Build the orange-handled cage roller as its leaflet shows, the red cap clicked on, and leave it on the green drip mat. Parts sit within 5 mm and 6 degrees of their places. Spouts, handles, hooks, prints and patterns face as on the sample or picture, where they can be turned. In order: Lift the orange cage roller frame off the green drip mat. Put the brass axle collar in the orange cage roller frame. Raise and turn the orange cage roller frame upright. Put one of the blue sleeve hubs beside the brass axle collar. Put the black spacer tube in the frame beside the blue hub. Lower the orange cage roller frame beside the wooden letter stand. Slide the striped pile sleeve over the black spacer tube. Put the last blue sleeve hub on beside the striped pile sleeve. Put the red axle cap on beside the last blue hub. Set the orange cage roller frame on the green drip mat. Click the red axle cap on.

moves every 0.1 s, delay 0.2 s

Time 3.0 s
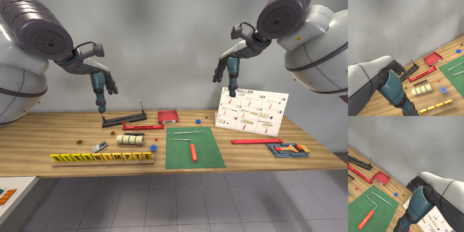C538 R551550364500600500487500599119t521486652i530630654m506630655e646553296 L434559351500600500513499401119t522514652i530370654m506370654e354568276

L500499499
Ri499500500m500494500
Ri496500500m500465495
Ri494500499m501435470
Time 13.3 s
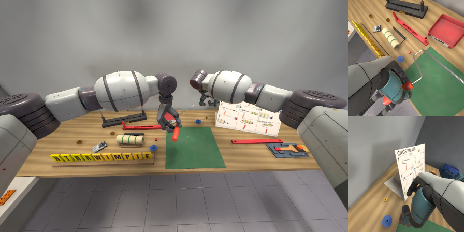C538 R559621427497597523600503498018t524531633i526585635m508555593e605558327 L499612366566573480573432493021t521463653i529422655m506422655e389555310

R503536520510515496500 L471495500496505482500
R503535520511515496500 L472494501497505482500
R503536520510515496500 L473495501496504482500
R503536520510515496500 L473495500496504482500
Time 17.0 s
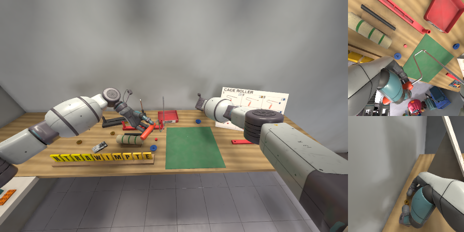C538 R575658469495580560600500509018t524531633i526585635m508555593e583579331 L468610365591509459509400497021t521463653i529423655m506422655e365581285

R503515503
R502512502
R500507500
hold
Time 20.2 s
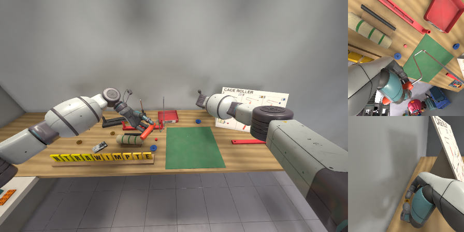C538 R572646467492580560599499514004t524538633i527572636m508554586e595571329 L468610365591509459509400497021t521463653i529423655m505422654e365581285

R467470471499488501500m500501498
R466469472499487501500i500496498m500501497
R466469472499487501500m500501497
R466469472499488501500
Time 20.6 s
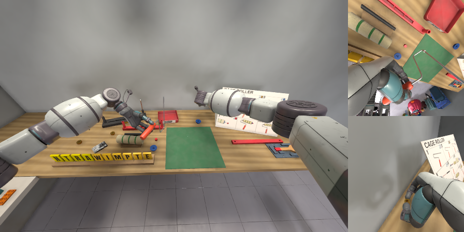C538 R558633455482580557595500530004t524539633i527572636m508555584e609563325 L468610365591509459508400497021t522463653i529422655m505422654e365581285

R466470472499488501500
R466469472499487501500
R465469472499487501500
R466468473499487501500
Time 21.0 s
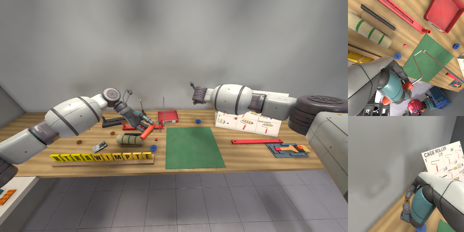C538 R543619443472580552588501547004t524539633i527572635m508556582e616557322 L468610365591509459508400497021t522463653i529422655m505422654e365581285

R465469472498487501500
R466469472499488500500
R465469472499488500500
R465469472499487501500
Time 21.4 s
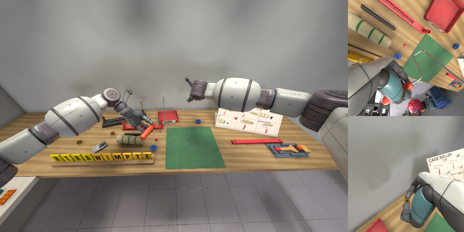C538 R528606430462581545578502562004t524539633i527572635m508555582e620551320 L468610365591509459508400497021t522463653i529422655m505422654e365581285

R466469471499487501500
R467471470500488501500
R468471469500488501500e500485500
R468473467500488500500e500484500
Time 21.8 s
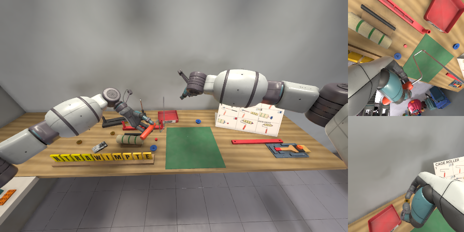C538 R513593417454581538566502575004t524539633i527572635m508555582e621546319 L468610365591509459508400497021t522463653i529422655m505422654e365581285

R468473467501489500500
R470475468501490500500i501497499m500500499
R476483474501491500500i501496499 Lt502470489i500522491
R482492480500493500500t501504498
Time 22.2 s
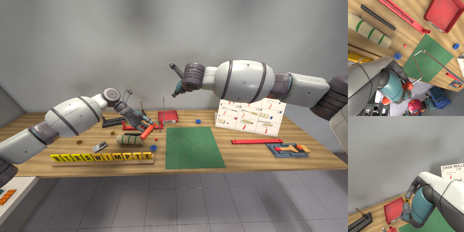C538 R499581403449580531553501585004t524539633i527572635m508555582e620541320 L468610365591509459509400497021t522463653i529422655m505422654e365581285

R489503489
R495509496500498501500t500503499i500497499m500500501
R499511499m500499502
R501507500m500499503
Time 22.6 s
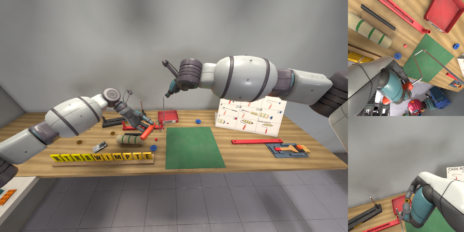C538 R492579395447580527546500589004t524539633i527572636m508555581e619541321 L468610365591509459509400497021t521464653i530423654m505422654e365581285

hold
Rt501502499m500500502 L500499499
R500500500
hold
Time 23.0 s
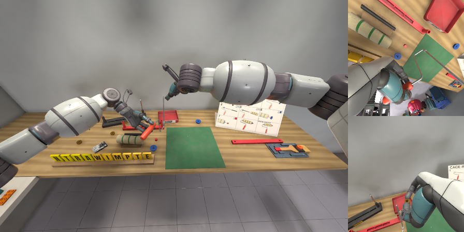C538 R492581395446580527545501589004t524539633i527572636m508554584e619542320 L468610365591509459509400497021t521464653i530423654m505422654e365581285

hold
hold
R498497499501500500500
R494495499502500501500
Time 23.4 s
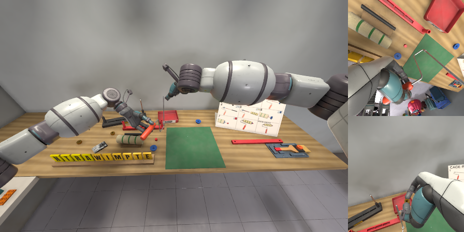C538 R492581395446580527545501589004t524539633i527572636m508555585e619542320 L468610365591509459509400497021t521464653i530423654m505422654e365581284

R489494499503500502500
R486495499503500502500
R485496500e489497507
R485499500e487496508
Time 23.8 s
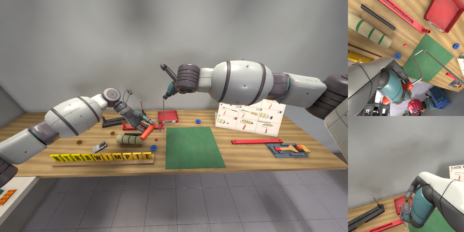C538 R488579395444577530545498589004t524539633i527572636m508555585e617543322 L468610365591509459509400497021t521464653i530423654m505422654e365581285

R489501500
R495504500
R499506500
R501507500
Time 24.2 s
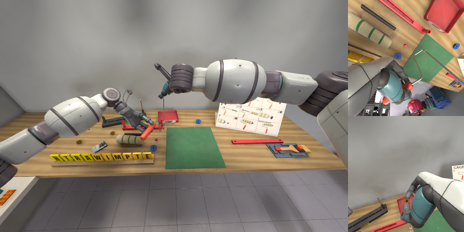C538 R483579395444577530545498589004t524539633i527572636m508555585e613541324 L468610365591509459509400497021t521464653i530423654m505422654e365580284

R500506500 Lt504469489i500521492
R500504500
hold
hold
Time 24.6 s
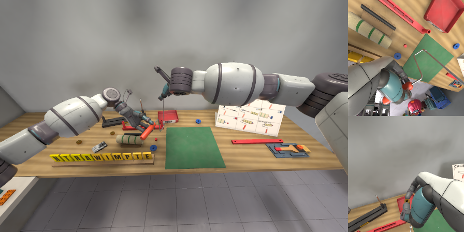C538 R483582395444577530545498589004t524539633i527572636m508555585e613543324 L468610365591509459509400497021t521464653i531423654m506422654e365580284

R500500500
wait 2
R500505500
R500511500
R499520500
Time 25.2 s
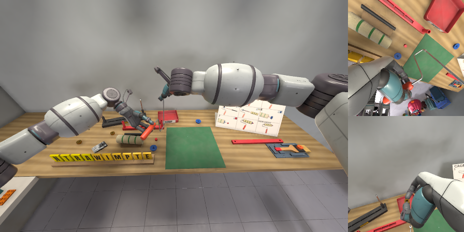C538 R483582395444577530545498589004t524539633i527572636m508555585e613543324 L468610365591509459509400497021t521464653i531423654m506422654e365580284

R499526500
R499532500
R499534501e498515500
R499535501
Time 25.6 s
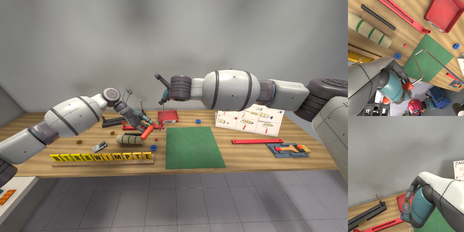C538 R483591395444577530545498589004t524539633i527572636m508555585e613549324 L468610365591509459509400497021t521464653i531423654m506422654e365580284

R499534500
R500535500
R500535500
R499536500
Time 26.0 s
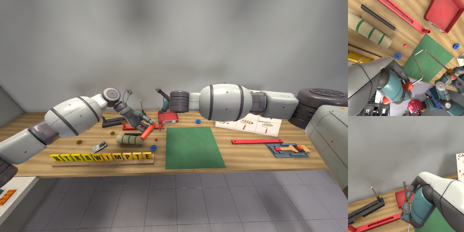C538 R482607396444577530545498589004t524539633i527572636m508555585e611557324 L468610365591509459509400497021t521464653i531423654m506422654e365581285

R499535500e495516500
R499534500e495514500
R499532500
R499528500
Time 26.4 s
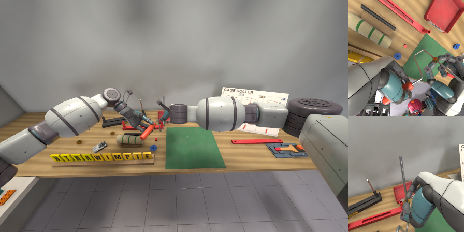C538 R482622396444577530545498589004t524539633i527572636m508555585e609565324 L468610365591509459509400497021t521464653i531423654m506422654e365581284

R500522500
R500514500
R500507500
hold
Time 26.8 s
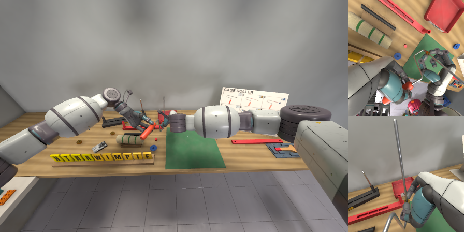C538 R482633396444577530545498589004t524539633i527572636m508555585e608570323 L468610365591509459509400497021t522464653i531423654m506422654e365581284

hold
hold
R500501500t500501500i500498499
Rt501500500i500499500
R500501499t500499500i500501500
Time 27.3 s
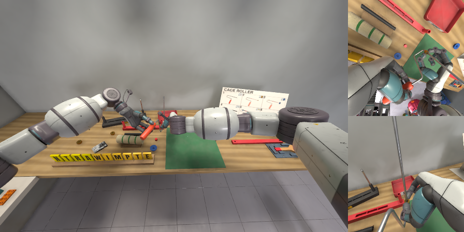C538 R482634396444577530545498589004t524539633i527572636m508555585e608571324 L468610365591509459509400497021t522464653i531423654m506422654e365581285

hold
R501500500t500499500i500501500
R502500499t500498500i500501500
R508498496t500495500i499505500
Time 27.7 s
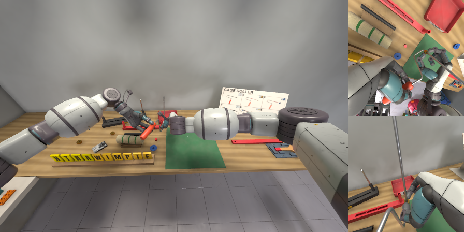C538 R482635396444577530545498589006t524538633i527573637m508555585e608571323 L468610365591509459509400497021t522464653i531423654m506422654e365581285

R515496492t500493500i499511499m500500504
R522494488m500500506
R526494486t500498500m500500506
R522495488t500501500m500500504
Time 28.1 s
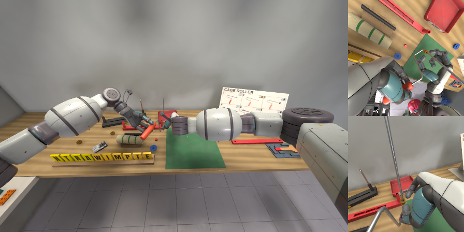C538 R486634394444577530545498589015t524532633i526581636m508554587e614570320 L468610365591509459509400497021t522464653i531423654m506422654e365581284

R514497492t500502500i500500499e513493493
R506499496
Rm500500501
hold
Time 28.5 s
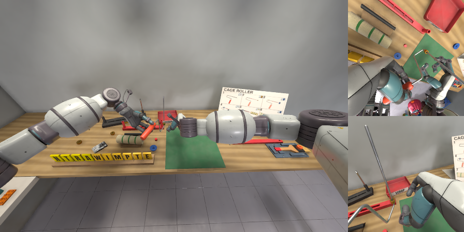C538 R494632390444577531545498589017t524532633i526584635m508554592e620568317 L468610365591509459509400497021t522464653i531423654m506422654e365581285

hold
Ri500500501
Rt500497505i498505507
Rt500485516i496519517
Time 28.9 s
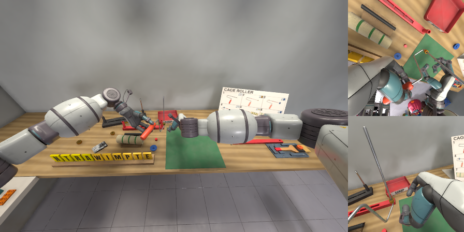C538 R494632389444577530545498589016t524533633i526584635m508554593e621568317 L468610365591509459509400497021t522464653i531423654m506422654e365581285

Rt501468519i496535517
Rt500465513i498533509
Rt498470503i500524500
Rt497484499
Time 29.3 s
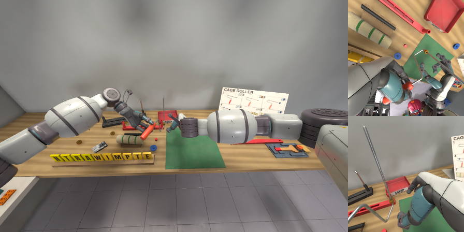C538 R494632389444577530545498589064t525503653i521619654m508554593e621568317 L468610365591509459509400497021t522464653i531423654m506422654e365581284

hold
Rt499498499
R501500501t499505501i500498501 L499499500
R506501504499500500500t499509501i500495502 L495496498
R513503510497500500500t500511501i500492502 L489492496500501500500
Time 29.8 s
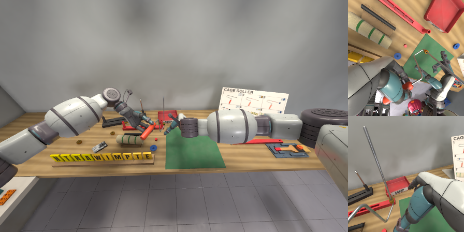C538 R494632389444577530545498589084t522487652i521630653m508554593e621568317 L468610365591509459509400497021t522464653i531423654m506422654e365581284

R523505518496500500500t500511500i500490501 L480485492500502500500
R531508525494500500500t500510500i500491500 L471480488499503500500
R537509529493500501500t500510500i500493499 L465476485499503499500t505469489e481485484
R540510531493500501500t500511500i500493499 L462473484499503499500
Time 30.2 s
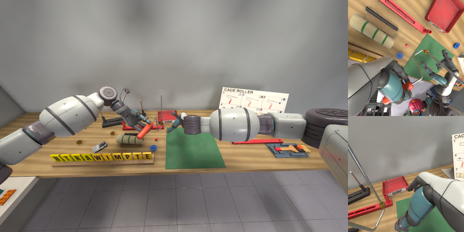C538 R502634395444579526545502589065t522501653i521618656m508554593e625565314 L462606362590509458509400497021t522464653i531423654m506422654e361578281

R542510530495500500500t500511500i500491500e513489492 L460472484500504500500
R543510529497499500500t500504500i500490500e512491492 L460473484500504500500
R545509526501499501500t500503500i500495500e515497488 L460472484499504499500
R546509524505499501500t500503500i500496500e517503484 L461472484499504499500
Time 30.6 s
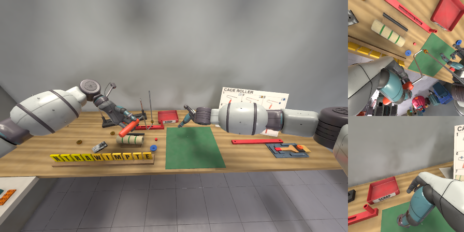C538 R519639408443580519545511589047t522514653i522607655m508554593e630561311 L445594355588508454508400497021t522464653i531423654m506423654e352571273

R547509522508499501500t500499500i500499500e517506483 L463474485
R546509521509499501500t500507500i500491500m500500498e515507484 L467476486499503500500
R541513518507499501500t499500500i500499500m500500501 L475483489499503500500
R534514516506499501500t500502500i500498500m500500501 L484489494
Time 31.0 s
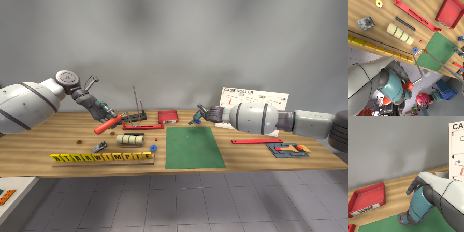C538 R539643419441578523543505590043t522515653i522602655m508554593e637563304 L428583349587507451507400498021t522464653i531423654m506423654e346565266

R523517510504500501500t500499500i500501500m500500501 L493495498
R513518505503500501500
R506514502 L500499500500501500500
R502509501
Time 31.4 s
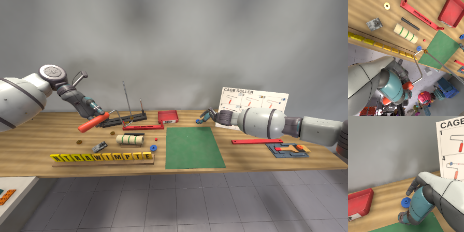C538 R551649425440575528541499591039t521517653i522599655m508554593e639568301 L423579346586507449507400498021t522464653i531423654m506423654e345564264

R500505500
hold
L500500500
hold
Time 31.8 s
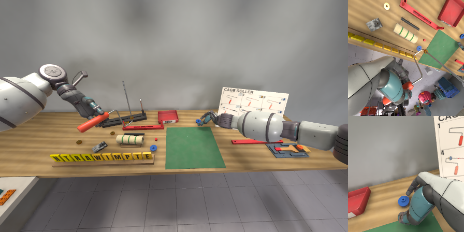C538 R552653425440574529541498591039t521517653i522599655m508554593e639570301 L423579346585507448507400498021t522464653i531423654m506423654e345564264

Lt503469489i498522491m501512495
hold
hold
R499500506
R497502511
